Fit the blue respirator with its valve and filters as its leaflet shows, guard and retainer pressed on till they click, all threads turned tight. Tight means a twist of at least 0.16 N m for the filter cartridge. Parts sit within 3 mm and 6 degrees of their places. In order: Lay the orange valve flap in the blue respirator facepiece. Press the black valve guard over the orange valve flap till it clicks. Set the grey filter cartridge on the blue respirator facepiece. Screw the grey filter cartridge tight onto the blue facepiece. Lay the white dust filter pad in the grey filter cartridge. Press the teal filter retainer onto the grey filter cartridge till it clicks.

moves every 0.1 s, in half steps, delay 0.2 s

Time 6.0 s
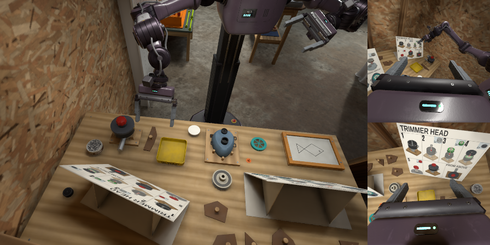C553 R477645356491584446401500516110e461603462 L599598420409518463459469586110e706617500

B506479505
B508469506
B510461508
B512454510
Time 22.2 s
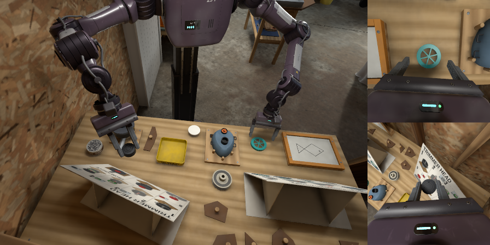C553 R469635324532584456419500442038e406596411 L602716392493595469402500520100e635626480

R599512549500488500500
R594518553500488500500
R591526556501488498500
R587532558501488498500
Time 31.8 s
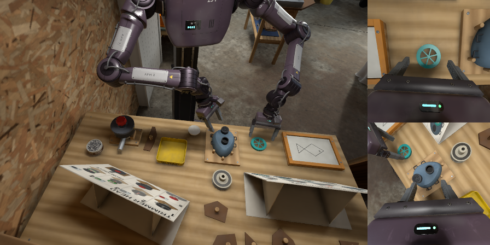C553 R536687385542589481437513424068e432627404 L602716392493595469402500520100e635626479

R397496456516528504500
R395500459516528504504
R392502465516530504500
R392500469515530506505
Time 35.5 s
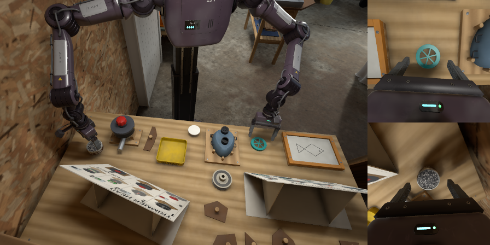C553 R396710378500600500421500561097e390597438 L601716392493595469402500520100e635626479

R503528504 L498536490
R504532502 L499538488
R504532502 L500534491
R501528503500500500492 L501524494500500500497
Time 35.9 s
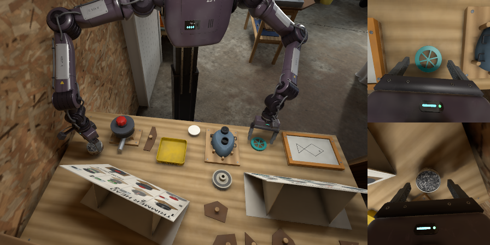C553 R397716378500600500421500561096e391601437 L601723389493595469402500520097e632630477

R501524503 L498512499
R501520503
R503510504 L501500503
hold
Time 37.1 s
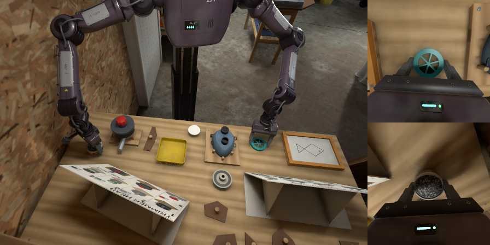C553 R397723378500600500421500561071e392605435 L601727388494595469402500520077e631632476

hold
hold
L503500504
L505500503
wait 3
R502490501
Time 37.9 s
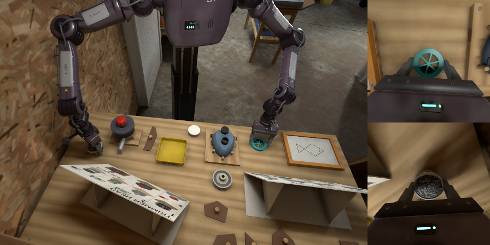C553 R397723378500600500421500561071e392605435 L601727388494595469402500520077e631631476

R502480501
R508468497500496500500
R518458491500492500500
R529446483500488500500
R539438477500482500500
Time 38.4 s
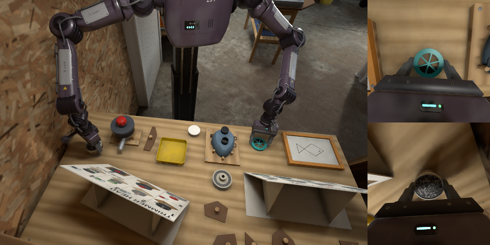C553 R398718377500600500420500559071e391602436 L601727388494595469402500520077e631631476

R552436468500476500500
R563438465500472500500
R574440461501470498500
R576442462500468500500e521514459
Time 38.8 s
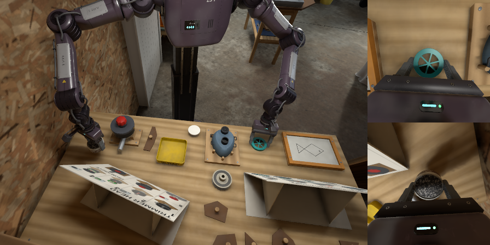C553 R408705370500600499411500546071e392601434 L601727388494595469402500520077e631631476

R582446463500466500500e526514455
R587452466500468500500e530516450
R593460472500468500500e535510446
R596466475500468500500e539500441
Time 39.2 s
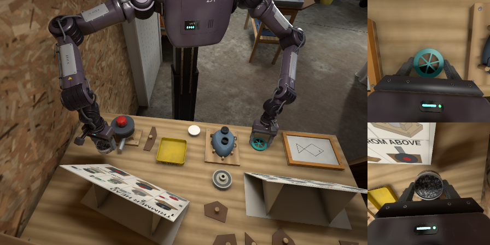C553 R425693362500600500403500523071e397604425 L601727388494595469402500520077e631631476

R599476479500468500500e542490441
R599482483500468500500e548486437
R602486490500468500500e552482439
R604492495500470500500e559478438
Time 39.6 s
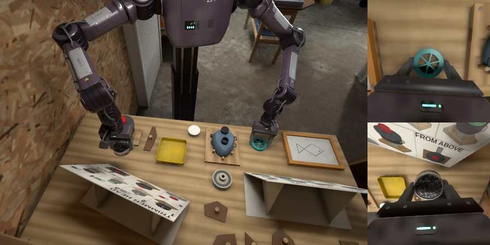C553 R446687356500600500400500498071e405602413 L601727388494595469402500520077e631631476

R604496499500470500500e561476443
R604496504500468500500e567468444
R603498510501468498500e568468452
R603498515499470497500e574468453
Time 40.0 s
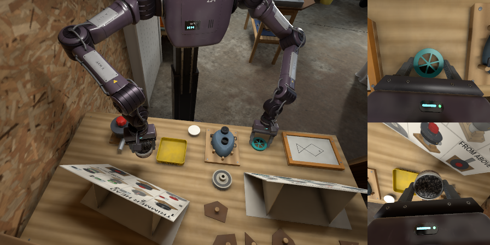C553 R469686354500600500403500474071e418596400 L601727388494595469402500520077e631631476

R602500521498470499500e575480460
R599500526500468500500e576494467
R600502533500468500500
R597504539500468500500
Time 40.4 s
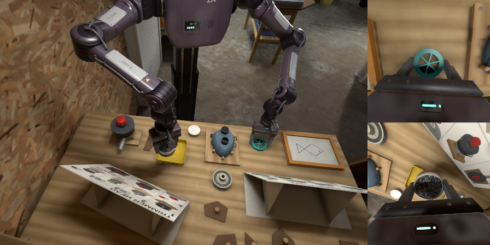C553 R492686358500600500412500452071e434591392 L602727388494595469402500520077e631631476

R593506543500468500500
R592508545499470497500
R591512551499470497500
R586514556500470500500
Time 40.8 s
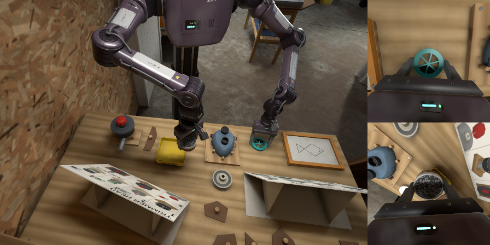C553 R513688366500600500427500432071e449593388 L602727388494595469402500520077e631631476

R577514555500470500500
R570512556500472500500
R558510550500476500500
R546510542501482498500
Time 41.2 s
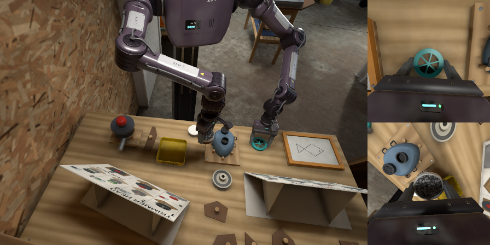C553 R532691378500600500444500417071e465596387 L602727388494595469402500520077e631631476

R532506530501488498500
R517502520498492499500
R506500510
R500500504500498500500
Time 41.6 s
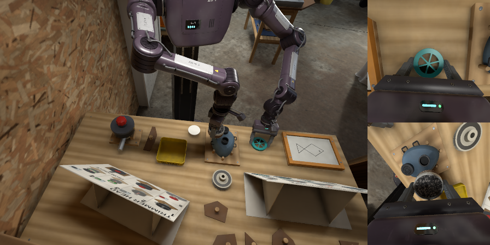C553 R541693385500600500455500411071e472597388 L602727388494595469402500520077e631631476

hold
R497498501
hold
hold
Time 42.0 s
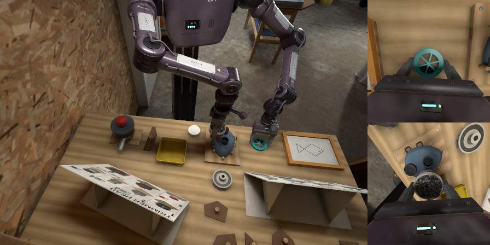C553 R542693386500600500457500410071e473598389 L602727388494595469402500520077e631631476

R496498500
hold
R496498500
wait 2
R508502497497500492500
R520504492492500485500
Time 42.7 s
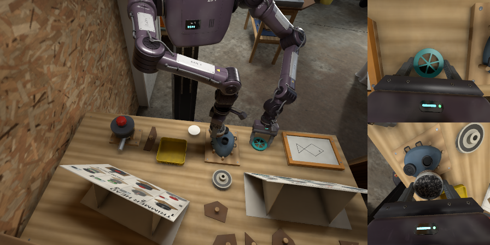C553 R542693386500600500457500410071e473598389 L602727388494595469402500520077e631631476

R526506489490500479500
R529510488490500477500
R524512488490500479500
R518510491492500485500
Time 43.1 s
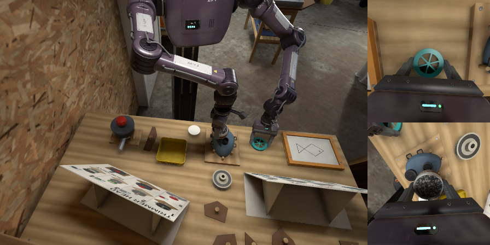C553 R547695384512599494457500410071e469600388 L602727388494595469402500520077e631631476

R509510496496500491500
R504510500498500495500
R503508499
R500508500
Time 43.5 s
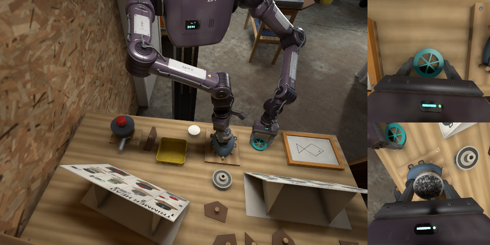C553 R551698382521597490457500410071e467602388 L602727388494595469402500520077e631631476

R502506501
R503504499
R503500499
R502500501499500502500
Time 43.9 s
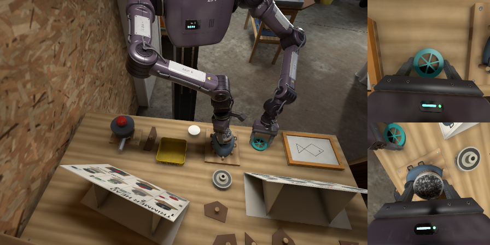C553 R552700381522597490457500410071e468603389 L602727388494595469402500520077e631631476

R503500499505500512500
R504500497510500523500
R503500499512500529500
R502500501513500527500
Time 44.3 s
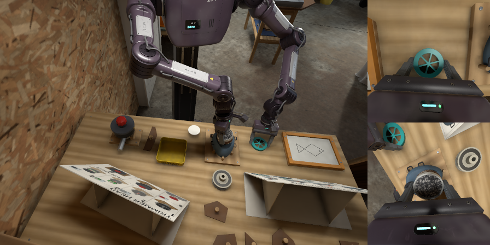C553 R552700381516598493457500410071e475603390 L602727388494595469402500520077e631631476

R500498500508500515500
hold
hold
hold
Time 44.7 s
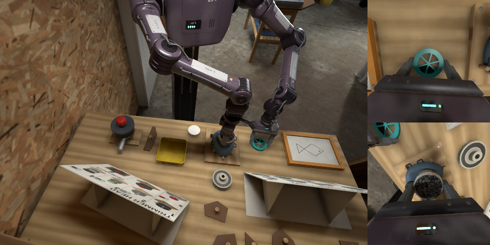C553 R553700380500600500457500410071e486602393 L602727388494595469402500520077e631631476

hold
R499502502
R498504504500508500500
R498504504500546500500
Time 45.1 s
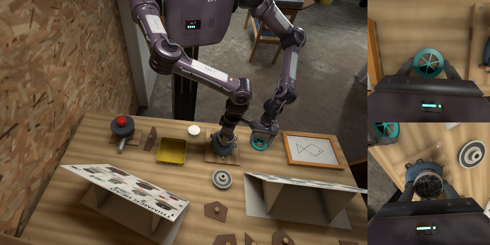C553 R553700380501600500457500410071e486602393 L602727388494595469402500520077e631631476

R499500502500586500500
R497500501500604500500
R497500501501608498500
R497500501501606498500
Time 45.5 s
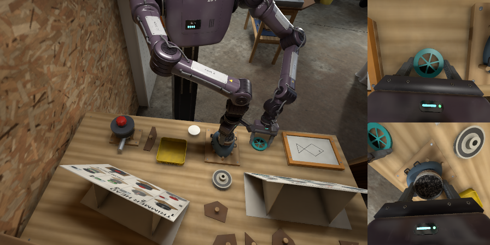C553 R553701380500600499422499437071e485607394 L602727388494595469402500520077e631631476

R499500502500606500500e504512505
R498500504500606500500e508504502
R496500503501606498500e505496498
R497500501501608498500
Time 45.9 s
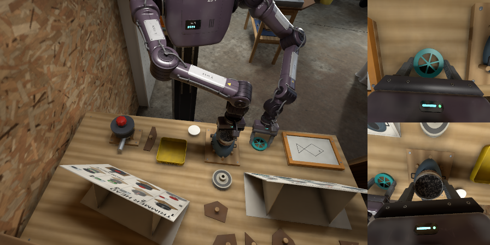C553 R553701380500600499400500504071e485610394 L602727388494595469402500520077e631631476

R497500501501606498500e508504502
R498500504500606500500e508496502
R498500504500606500500e503504504
R498500504501606498500e502502501
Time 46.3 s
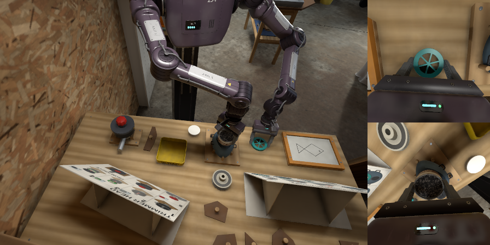C553 R553701380499600500442500582071e485610394 L602727388494595469402500520077e631631476

R498500504499608497500e500502500
R498500504498606499500e506500501
R498502504500606500500e501500503
R499502502501606498500e504504502
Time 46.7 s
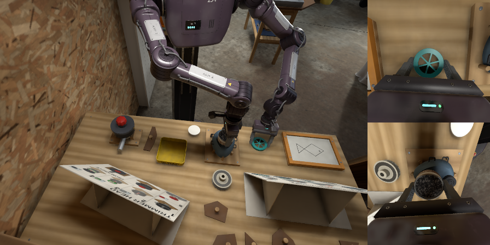C553 R553701380499600500521500598071e485610394 L602727388494595469402500520077e631631476

R499502502500606500500e505500503
R498500504498606499500
R498502504498600499511
R498502504500562500500e504510505
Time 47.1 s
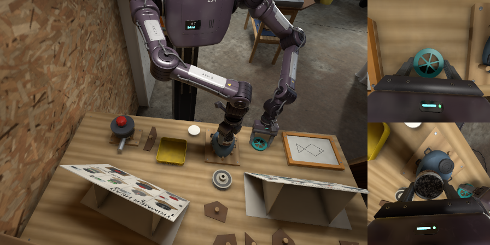C553 R553701380500600500585500552071e484611394 L602727388494595469402500520077e631631476

hold
R501502503500502500500
R499500502
hold
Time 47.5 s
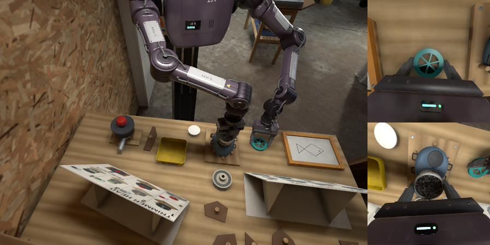C553 R553702380500600500599500517078e484612395 L602727388494595469402500520077e631631476

R496498500498492499500
R497498501498454499500
R497498501500414500500
R498498504500398500500
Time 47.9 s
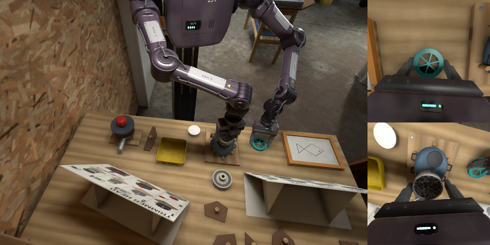C553 R553702380500600500598500519082e484612395 L602727388494595469402500520077e631631476

R497498501500396500500
R497498501500394500500e515470497
R497498501500394500500
R496498503500394500500
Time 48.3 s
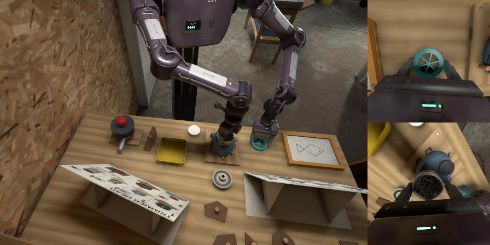C553 R553702380500600500561500579082e485608394 L602727388494595469402500520077e631631476

R496498503500394500500
R497498501500394500500e515468501
R499498502500394500500
R499498502500394500500
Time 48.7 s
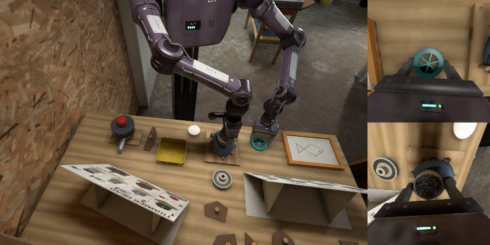C553 R553702380500600500474500597082e488599393 L602727388494595469402500520077e631631476

R497498501500394500500
R497498501500394500500
R496498503500394500500
R497498501501396498500e503492504
